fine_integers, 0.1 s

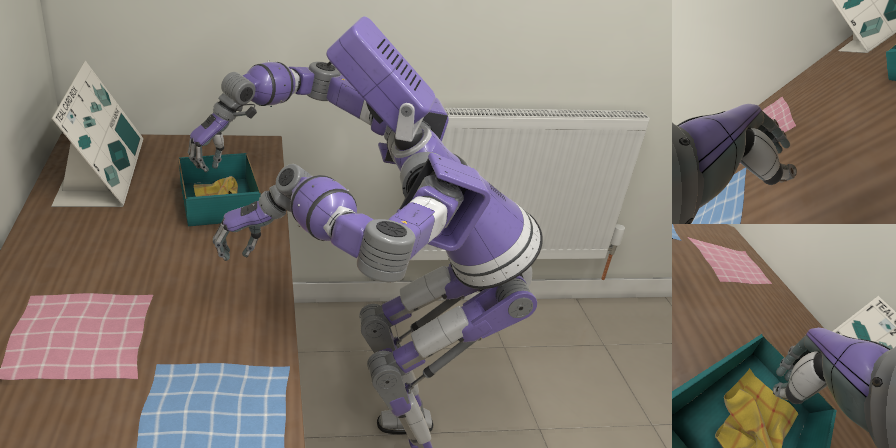R 613 -211 132, -5 -1 -100, 90 43 -5, 13, tips 15 33 124, 21 60 125, 4 61 126, -13 61 122. L 534 195 133, 14 0 -99, -99 0 -14, 27, tips 15 -26 124, 21 -68 125, 4 -68 126, -13 -68 121. Base. Camera 491 1516 1051, -11 -84 -54, -99 10 6
61298,-21107,13159,-16652,-26254,592,1255,1528,3296,12439,2089,6020,12533,405,6083,12553,-1268,6121,12171,53350,19463,13256,-21453,21501,-1453,2692,1512,-2578,12426,2104,-6767,12510,430,-6774,12565,-1256,-6757,12142,0,0,0

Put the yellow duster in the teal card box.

61571,-20438,12012,-18365,-24955,799,1287,1539,3265,12447,2102,6041,12511,406,6044,12537,-1270,6164,12174,53354,19467,13249,-21454,21503,-1457,2641,1509,-2589,12426,2101,-6773,12508,433,-6791,12572,-1254,-6743,12184,-2,16,0
